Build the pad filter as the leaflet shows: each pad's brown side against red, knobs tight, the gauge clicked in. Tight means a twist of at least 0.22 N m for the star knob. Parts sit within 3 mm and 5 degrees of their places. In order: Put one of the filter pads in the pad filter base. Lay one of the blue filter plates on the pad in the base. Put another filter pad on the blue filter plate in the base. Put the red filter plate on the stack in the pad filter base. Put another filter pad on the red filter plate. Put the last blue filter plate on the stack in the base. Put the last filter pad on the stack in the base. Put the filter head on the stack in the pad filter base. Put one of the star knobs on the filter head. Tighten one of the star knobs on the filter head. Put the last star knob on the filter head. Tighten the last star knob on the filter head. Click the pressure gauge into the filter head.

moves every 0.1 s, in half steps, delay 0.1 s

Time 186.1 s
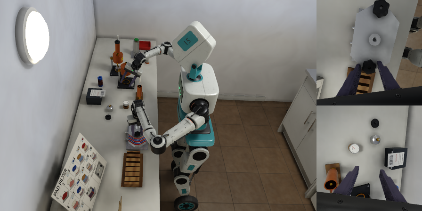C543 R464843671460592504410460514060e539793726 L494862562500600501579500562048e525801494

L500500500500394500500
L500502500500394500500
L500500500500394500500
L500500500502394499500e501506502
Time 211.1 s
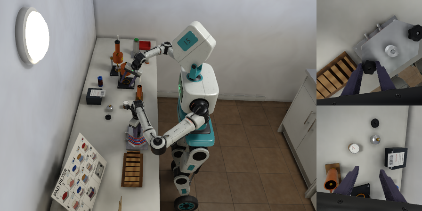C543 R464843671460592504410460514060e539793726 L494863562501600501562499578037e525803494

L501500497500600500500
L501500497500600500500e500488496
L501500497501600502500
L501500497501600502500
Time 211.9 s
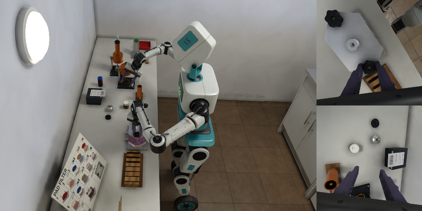C543 R464843671460592504409460514060e539793726 L494863562501600500575499434037e524799494

L499500498501600502500
L499500498501600502500
L499500498501602502500
L499500498501598502500
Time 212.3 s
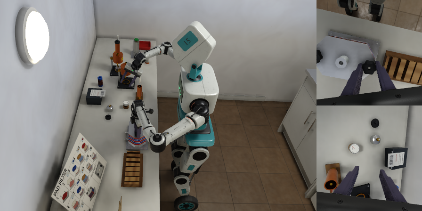C543 R464843671460592504409460514060e539793726 L494863562501600499519499402037e524797494

L499500498501584502500
L499500498500570500500
L499500498500564500500e502490495
L499500498500560500500
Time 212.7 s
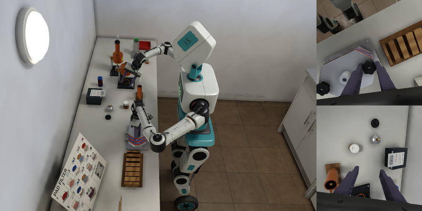C543 R464843671460592504410460514060e539793726 L494863562500600499462499407037e524796493

L499500498500540500500
hold
hold
R503506496503492498500 L499500498500508500519
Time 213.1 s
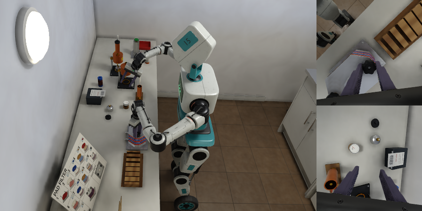C543 R464843671460592504410460514060e539793726 L494863562500600500445500417037e524796493

R503512494504482495508 L499496498
R504516491508472493500 L501476497
R507518492510466492500 L500448496498504501500
R510520490510466492500 L491418484500498504500
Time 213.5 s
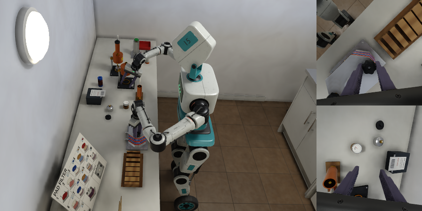C543 R464846670463593502407463497060e538794725 L494863562500600500444500417037e524795493

R505494502498502501500 L504496500500500500500
R500488504496516505500
hold
hold
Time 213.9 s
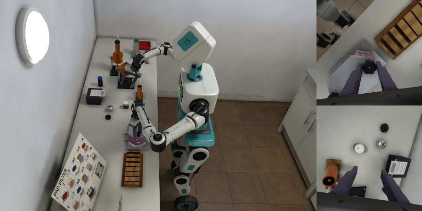C543 R465846670463593501407463494068e538794725 L495862562500600500444500417056e524795493

hold
L501500502500500500482
hold
hold
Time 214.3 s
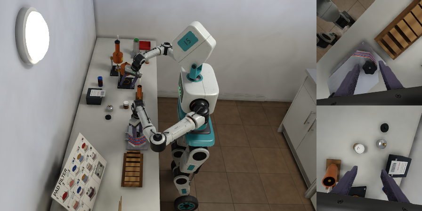C543 R465846670463593501407463494068e538794725 L495862562500600500444500417056e524796493

hold
R501504497502492499500 L500476500500500500517
R503508496505482497500 L499448498501498502522
R504512495506474494500 L489434485503490505500
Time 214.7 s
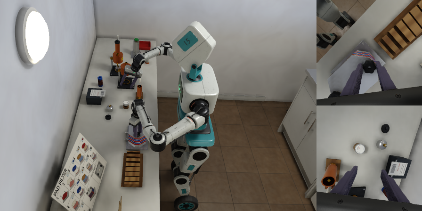C543 R465847669464593501407464488068e538794725 L494856562500600500444500417038e524793493

R506516494509470495500 L479438466505480509500
R507518492509466495500 L470454450507474512500
R507516492509466495500 L466470443506470515500
R505516493510466497500 L464482440507468517500
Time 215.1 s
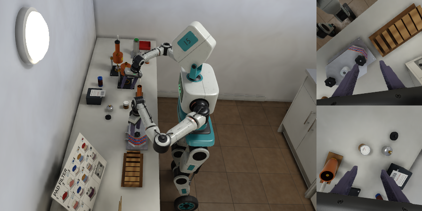C543 R467851668468595498413470460068e538795725 L487845550489599504463500407060e531789484

R505518493511466499500 L462488441507466517500
R505518493511466499500 L463494438505466518500
R505516493511466499500 L463498438503468517500
R505516493511466499500 L464500440501468518500
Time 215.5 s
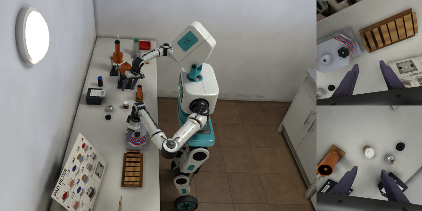C543 R468855666470595498427475436068e537796724 L479844537475597503488500401060e540790476

R505518493511464499500 L463500438501468518500
R504518495511466499500 L463500438501468518500
R504516495510466501500e500496500 L464498440498470517500e523494485
R503516494511466503500 L473496451499476514500
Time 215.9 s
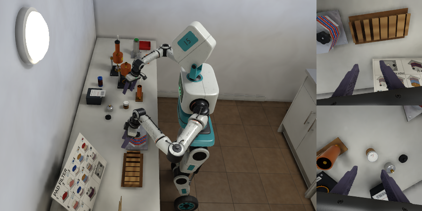C543 R468859665470596498444481419068e537796724 L472844525464593497509500400060e547790472

R503516494511466503500 L481496467499482510500
R505516493510466501500 L490498483498490505500
R503516494509466504500
R503518494509466504500
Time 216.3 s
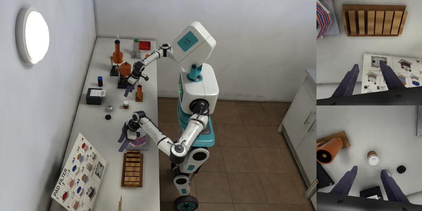C543 R469863663468595497471487405068e537797724 L470844520460591493518500402060e549789471

R503518494509466504500
R502516492508466507500
R503516494508466507500
R503516494508466507500
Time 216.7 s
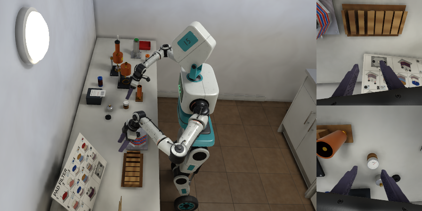C543 R470866662466594495494493400068e538798725 L470844521460591493517500402060e549789471

R502516492507466508500
R502516492507466508500
R503514494507468508500
R503512494506474506500
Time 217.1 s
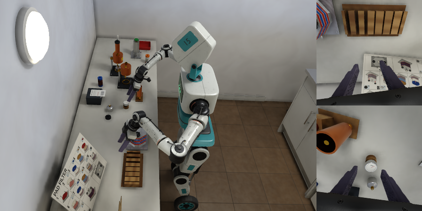C543 R471870660462592491522499402068e541799726 L470844521460591493517500402060e549789471

R502508495503482505500
R501504497501492502500
hold
hold
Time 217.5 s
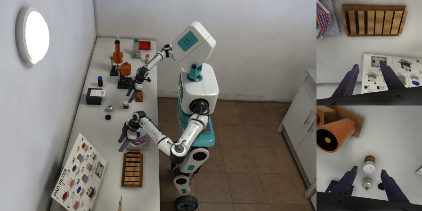C543 R471871659461591489528500404068e541799727 L470844521460591493517500402060e549789471

R492514498
R484530495e486504492
R479542496
R478544494498500501500
